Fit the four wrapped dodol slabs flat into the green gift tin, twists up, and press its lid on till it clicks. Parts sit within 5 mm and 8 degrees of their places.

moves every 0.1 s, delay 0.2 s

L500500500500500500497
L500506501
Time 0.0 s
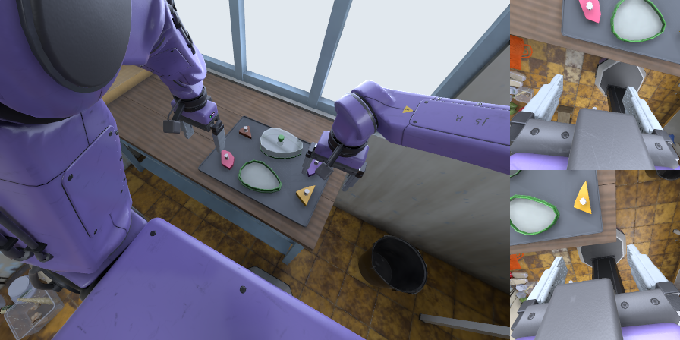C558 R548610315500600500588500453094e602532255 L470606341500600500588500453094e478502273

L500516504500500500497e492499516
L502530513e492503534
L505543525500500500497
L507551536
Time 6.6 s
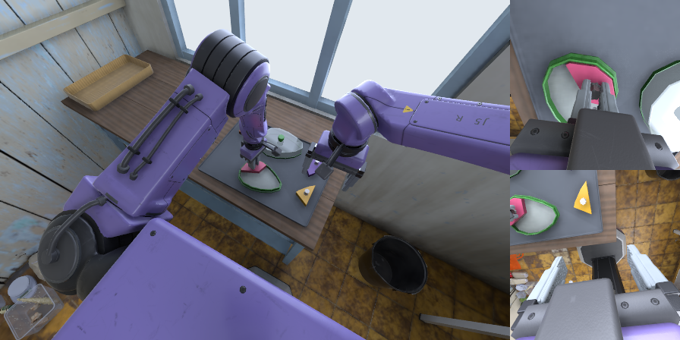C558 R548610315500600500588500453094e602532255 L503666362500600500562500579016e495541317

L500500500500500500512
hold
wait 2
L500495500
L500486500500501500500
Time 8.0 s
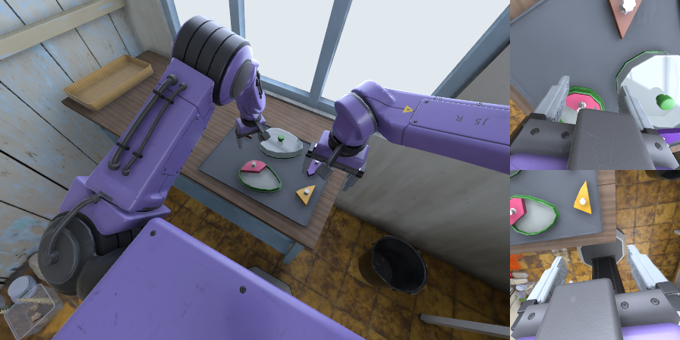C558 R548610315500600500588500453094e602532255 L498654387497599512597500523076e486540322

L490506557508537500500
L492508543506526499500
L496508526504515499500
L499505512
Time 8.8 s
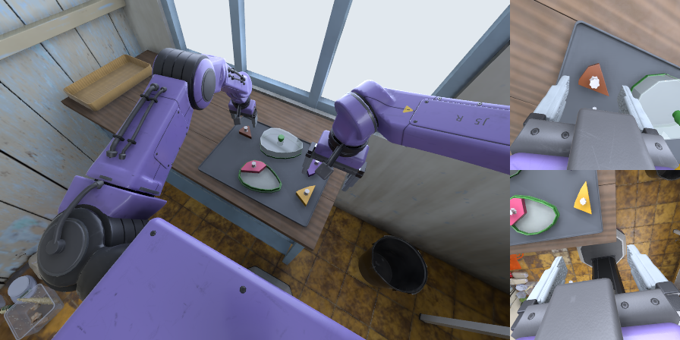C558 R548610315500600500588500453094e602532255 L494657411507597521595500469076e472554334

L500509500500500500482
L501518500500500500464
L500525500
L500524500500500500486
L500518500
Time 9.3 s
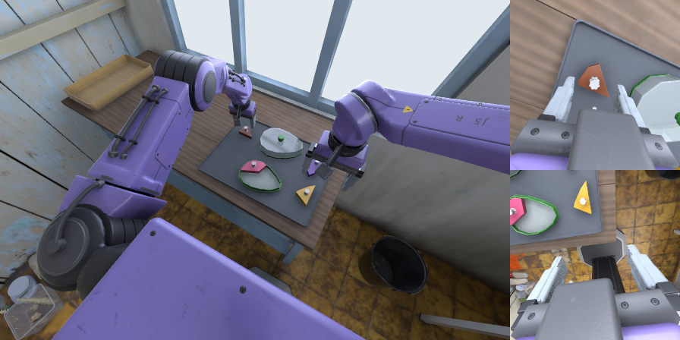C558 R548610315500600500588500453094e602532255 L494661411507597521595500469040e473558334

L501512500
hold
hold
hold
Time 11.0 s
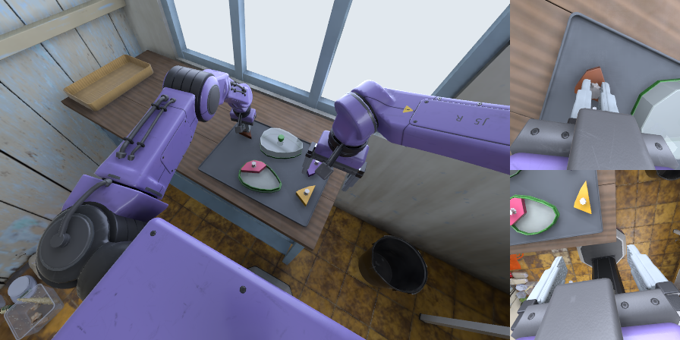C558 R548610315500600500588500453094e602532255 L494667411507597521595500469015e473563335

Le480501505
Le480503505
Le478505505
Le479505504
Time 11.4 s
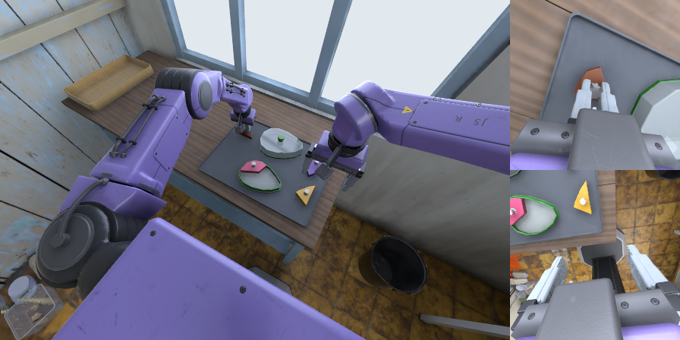C558 R548610315500600500588500453094e602532255 L494667411507597521595500469015e467563336

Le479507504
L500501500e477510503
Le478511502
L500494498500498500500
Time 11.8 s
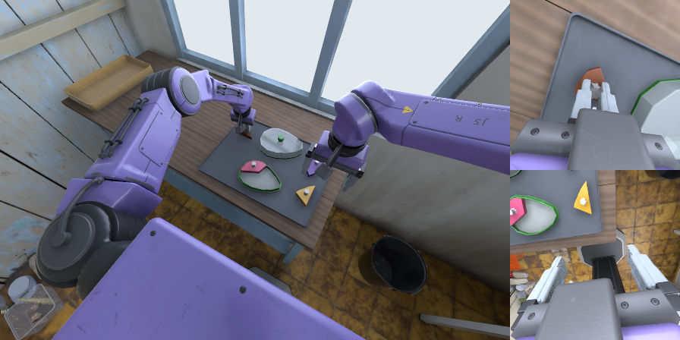C558 R548610315500600500588500453094e602532255 L494667411507597521595500469015e460566338

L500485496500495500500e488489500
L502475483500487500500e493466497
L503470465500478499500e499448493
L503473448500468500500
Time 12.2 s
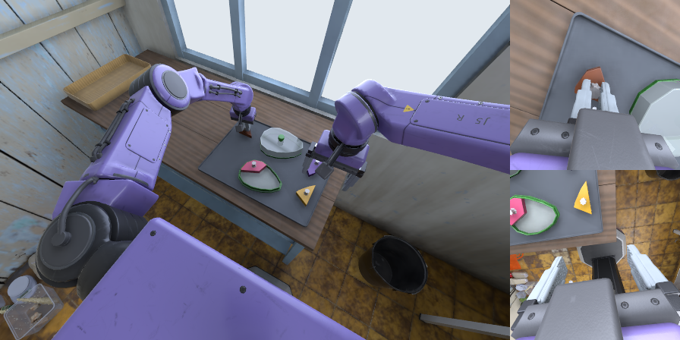C558 R548610315500600500588500453094e602532254 L494663409505597522597500475016e455562338

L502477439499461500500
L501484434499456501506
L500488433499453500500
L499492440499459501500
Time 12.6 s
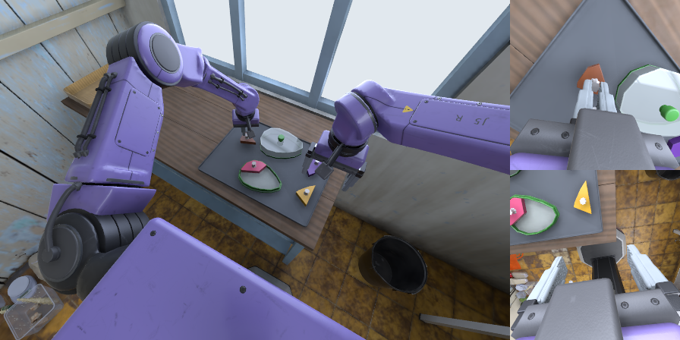C558 R548610315500600500588500453094e602532255 L496654390497597523598499519012e463540332

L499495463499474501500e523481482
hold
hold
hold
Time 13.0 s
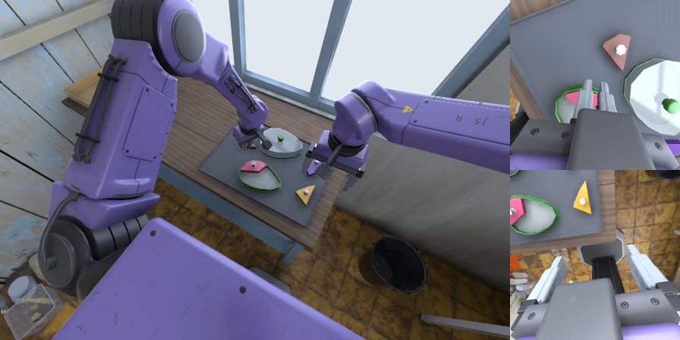C558 R548610315500600500588500453094e602532255 L495652375488597520585500552013e473531324

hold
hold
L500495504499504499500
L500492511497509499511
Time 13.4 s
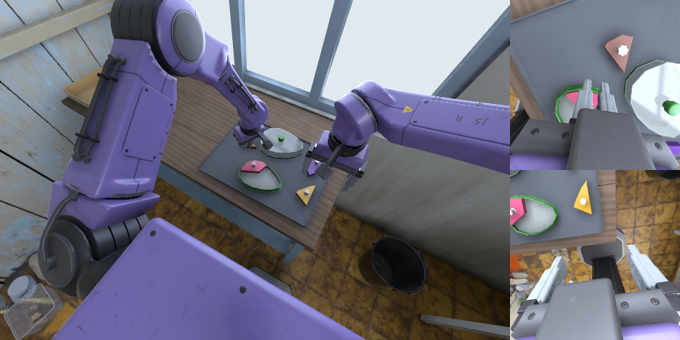C558 R548610315500600500588500453094e602532255 L495652374488597519585500553013e473531324

L501493524494521497500
L501499534490533496540
L501507541487541496540
L498513541486542498522
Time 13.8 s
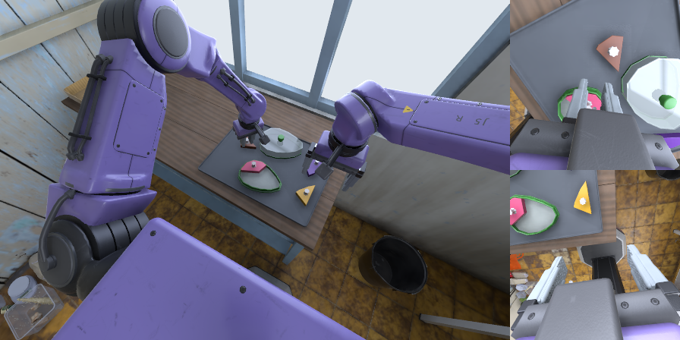C558 R548610315500600500588500453094e602532255 L496650381494599514594501533054e462535329

L498517530489533499500
L498518517493523499500
L500513506
hold
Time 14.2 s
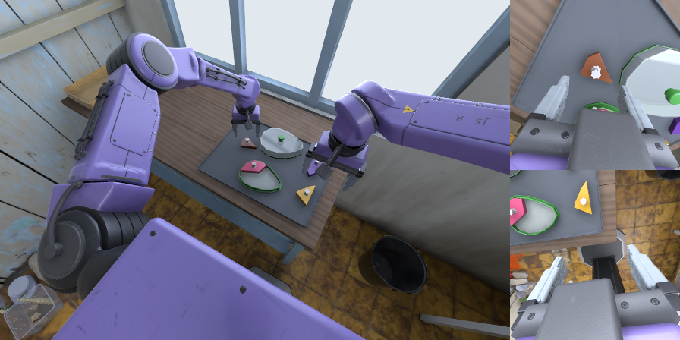C558 R548610315500600500588500453094e602532254 L495656393500600500600500490076e455553336

L501501500500501500500
hold
hold
hold
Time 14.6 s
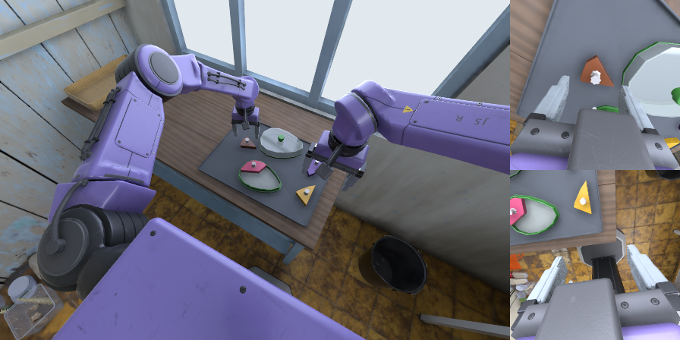C558 R548610315500600500588500453094e602532255 L495657394500600500599500486076e455555337

hold
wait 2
L500509500501500500482
L501518501501500500464
L500525500
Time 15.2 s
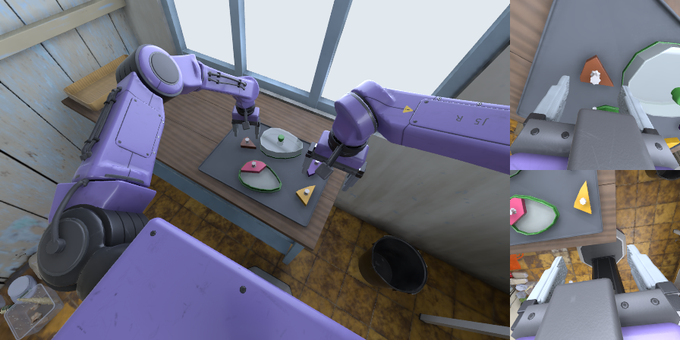C558 R548610315500600500588500453094e602532255 L495657393500600500599500486076e455556337

L501524501500500500492
L500518500
L500512500
hold
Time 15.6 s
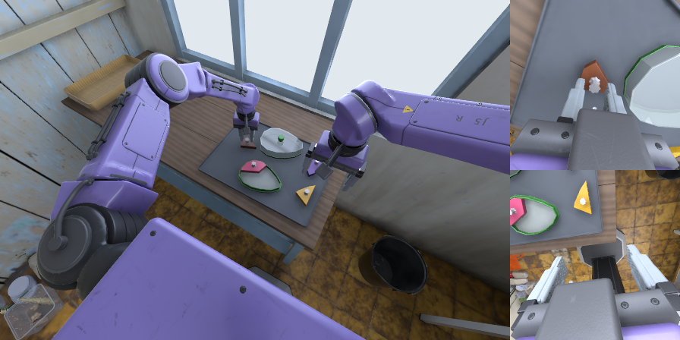C558 R548610315500600500588500453094e602532255 L496666394500600500599500486032e458561338

hold
hold
L500500500500500500480
hold
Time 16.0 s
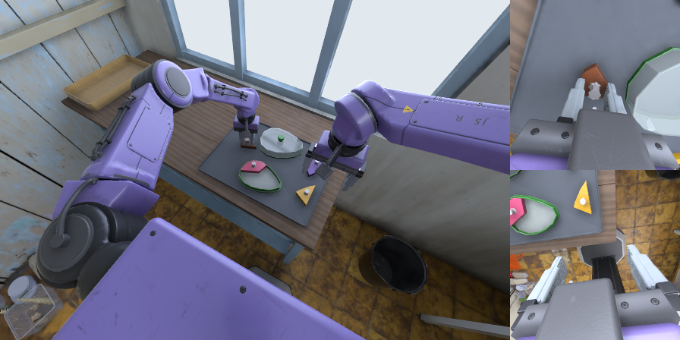C558 R548610315500600500588500453094e602532255 L496668394500600500599500486032e458562338

hold
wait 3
L500492498500497500500e496494500
L500483494500494500500e493486500
L501473482500486500500
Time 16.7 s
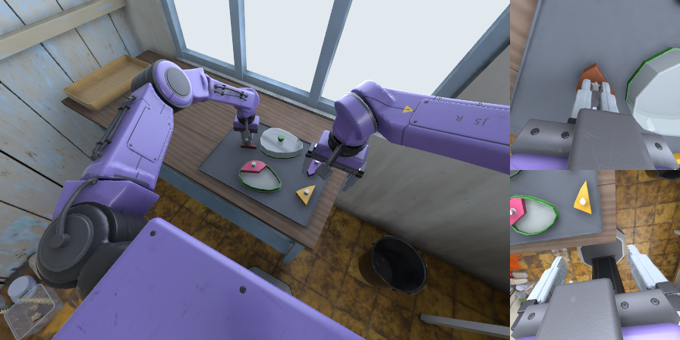C558 R548610315500600500588500453094e602532255 L496668394500600500599500486016e458562338

L501469467500478500500
L503471451500469500500
L502477443500463500500
L502484438499460500500
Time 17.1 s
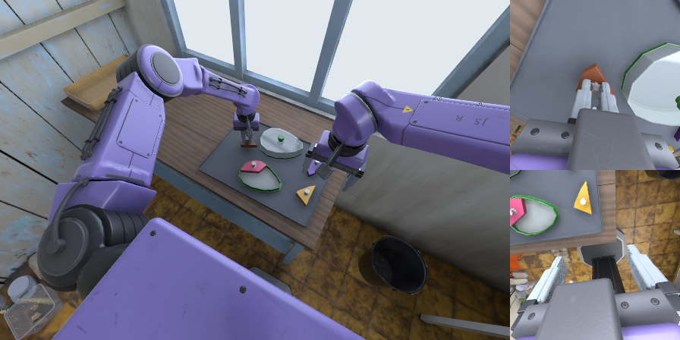C558 R548610315500600500588500453094e602532255 L496659386500600501600500505016e455548335

L501488437499460500500
L501492438499464500500e521462476
L501497443499470501500e523470477
L501506460499480501500
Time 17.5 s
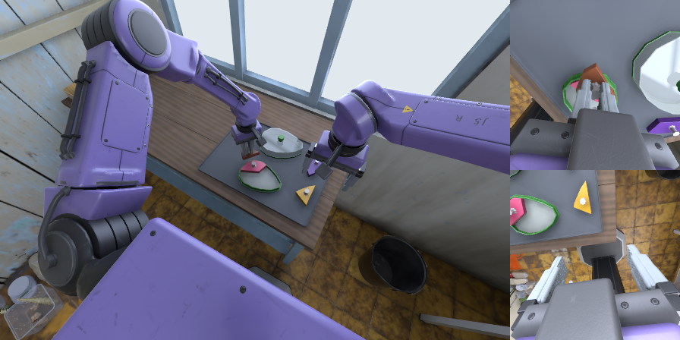C558 R548610315500600500588500453094e602532255 L497653367501600501589499546016e458534329

L500513479499489500500
L500512494
L499507499500498500500
hold
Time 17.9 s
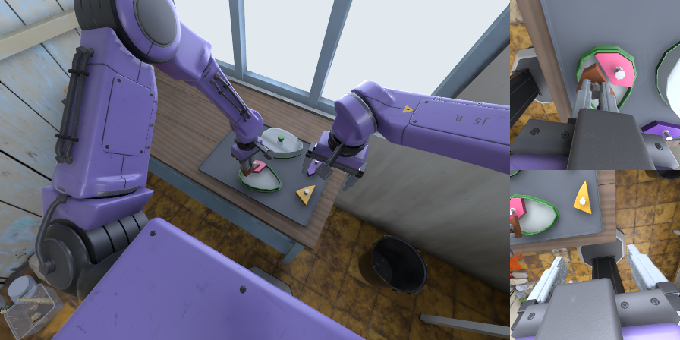C558 R548610315500600500588500453094e602532255 L497655352500600500572500570016e466528324

hold
hold
L500507500500501500500
L499514501
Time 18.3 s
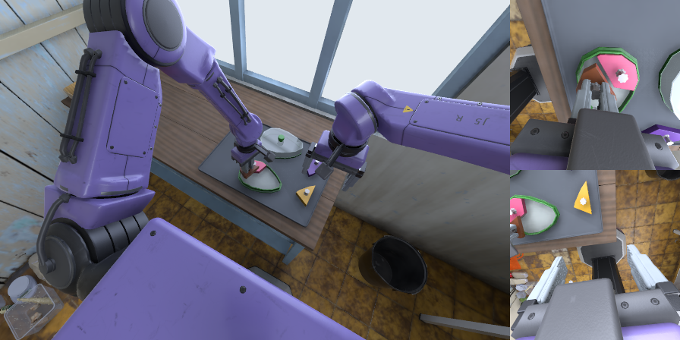C558 R548610315500600500588500453094e602532255 L497656351500600500571500571016e467528324

L499518500
L499516500
L500514500500501499500
L500513500
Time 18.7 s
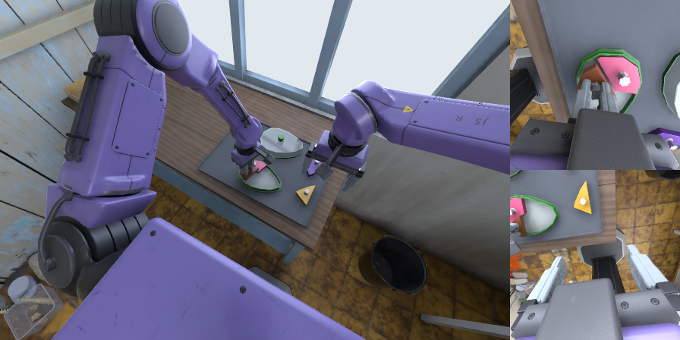C558 R548610315500600500588500453094e602532255 L497661351500600500571500570016e469531325

L500511500500501500500
L499509500
L499505500
L499503500
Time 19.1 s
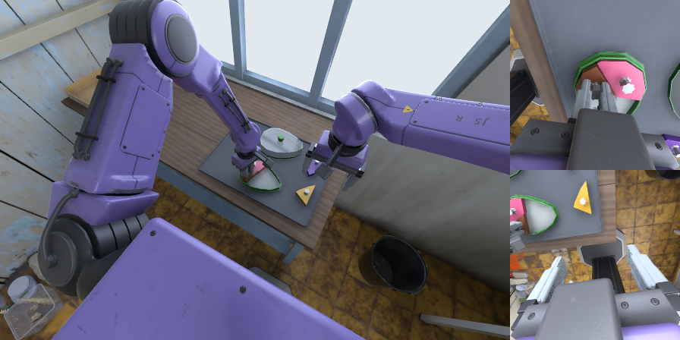C558 R548610315500600500588500453094e602532255 L497665352500600500572500569016e471535327

L500501500
hold
hold
R504493498 L500500500500500500512
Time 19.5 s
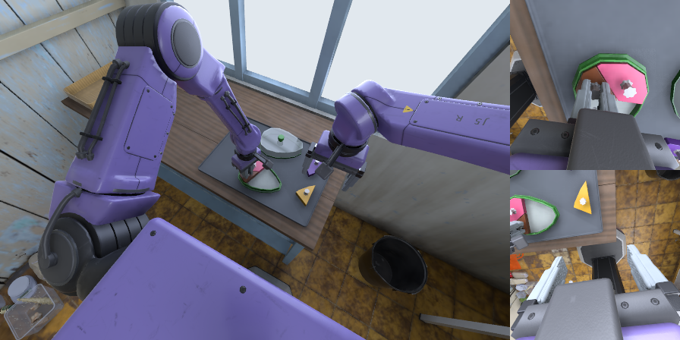C558 R548610315500600500588500453094e602532255 L497666352500600500572500569016e471535327

R511487494 L500499500
R527484486 L500490500
R542487477 L502479500500501500508
R554491471 L509464501501507501500e489477489
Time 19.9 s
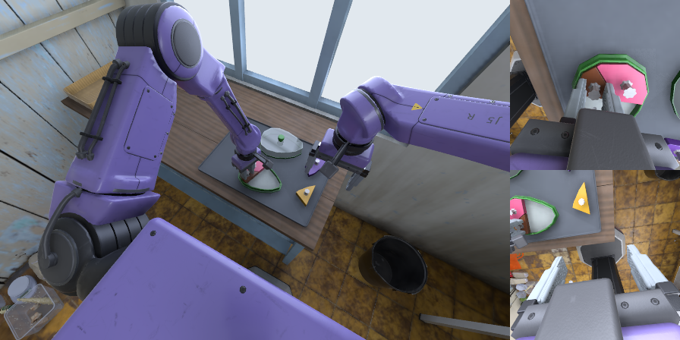C558 R552607313500600500588500453094e605530251 L497666351500600500572500569028e471535327

R559496468 L520457503503514502529
R561500467 L537463508505524503500
R560503467 L553477512506531504512
R559506469 L565491514507537504500
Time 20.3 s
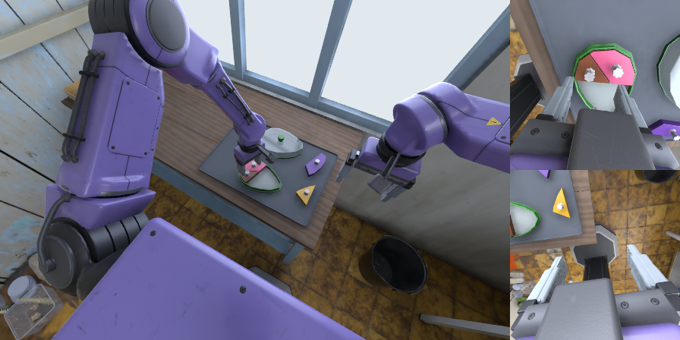C558 R569604304500600501588501453094e614530239 L501654352499600502579500561065e468529324

R555509472 L570498515508540503500
R543513478 L570502515509543502500e529524502
R527515485 L570503515510544500500
R513511493 L570506515510543499500
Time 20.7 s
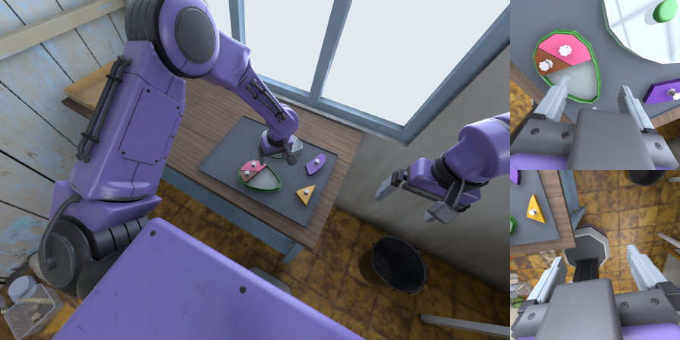C558 R591607292499600501588501453094e625536217 L526650358498599514599501513076e480532322

L570507515509541497500
L570509514508538497500
L566510512507533496500
L552511509506525496500
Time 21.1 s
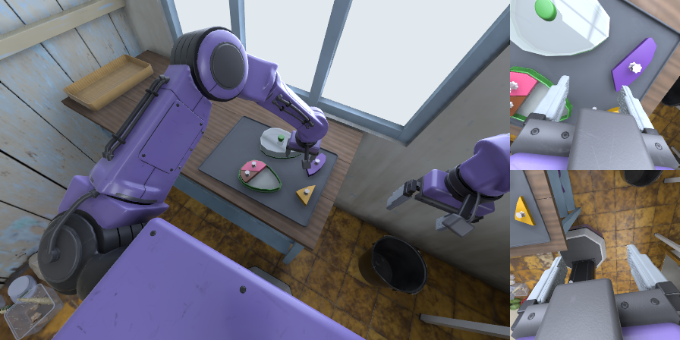C558 R595610291500600500588500453094e626538214 L552652363509597523593500462076e489544323

L536511507504516497500
L518508504502508498500
hold
L501501501
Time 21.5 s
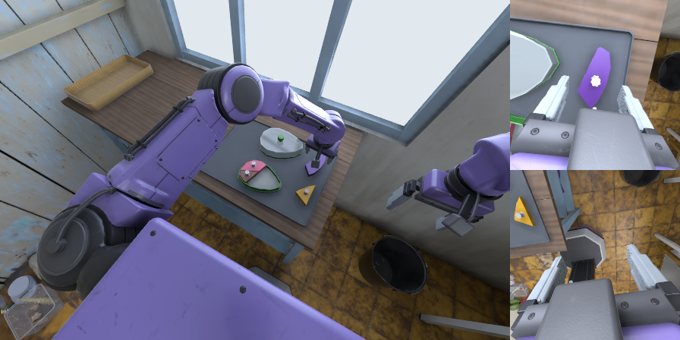C558 R595610291500600500588500453094e626538215 L566655366517595525581501442076e493554323

hold
hold
L499509501500500500482
L499518501500500500464e502515502
L499526501e502520501
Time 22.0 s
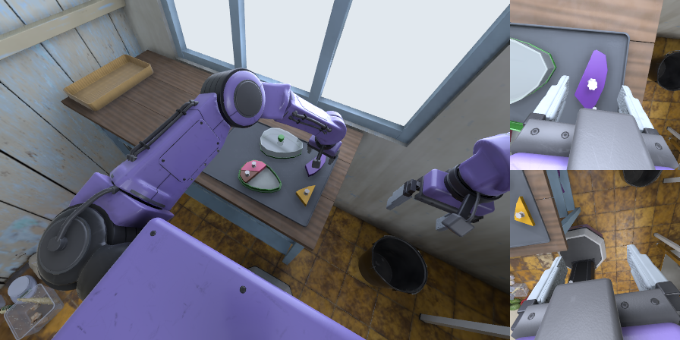C558 R595610291500600500588500453094e626538215 L567656366518595525580500441076e494557323

L499525501500500499492e503519501
L499519500e503514500
L499512499e500508500
hold
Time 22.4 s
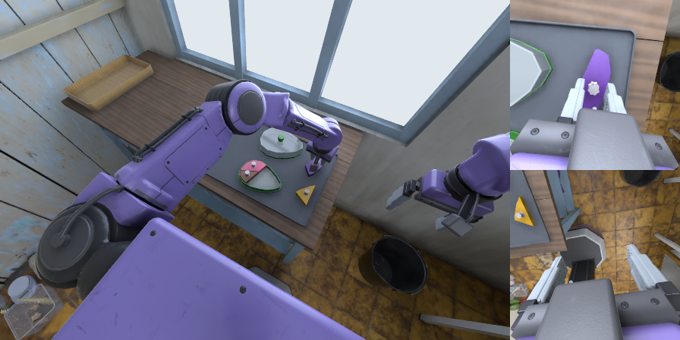C558 R595610291500600500588500453094e626538215 L567664367518595525580500441032e495563324

hold
R500500500
L500500501500500500480
hold
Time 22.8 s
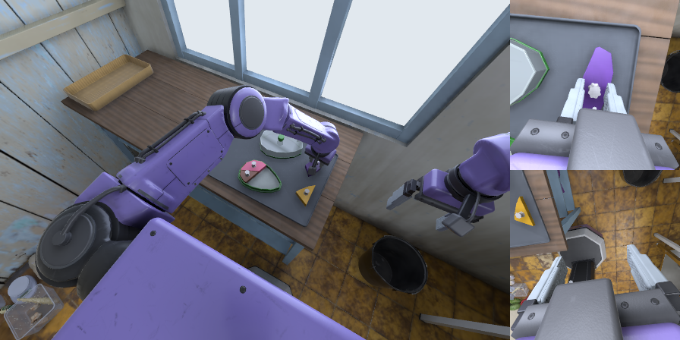C558 R595610291500600500588500453094e626538215 L567667366519595525580500440032e495564324

hold
L500500500
L500500500500500500496
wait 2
L499491499500502500500
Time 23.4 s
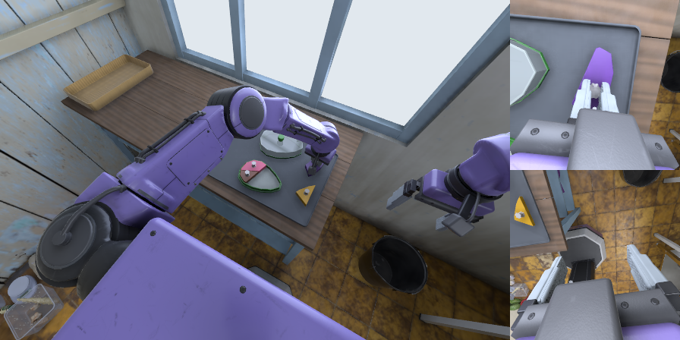C558 R595610291500600500588500453094e626538215 L567667366519595525580500440016e495565324

L494483498500504500500
L481474493500511500500
L465473486500517501500
L451476481500524500500
L444482477500528501500e444463516
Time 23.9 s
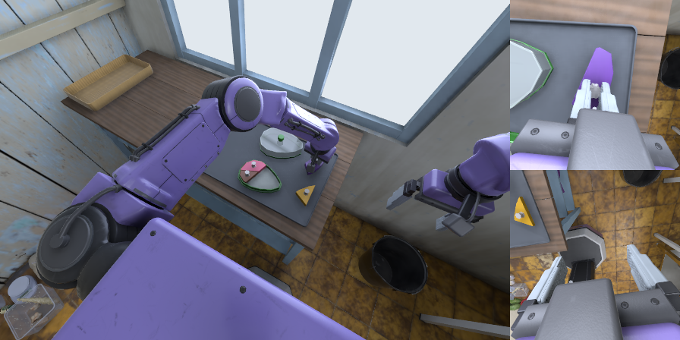C558 R595610291500600500588500453094e626538214 L563661365521595523575500434016e489554326

L441488475499531500500
L441492474499533501500
L440495474499533500500
L440497474499532501500
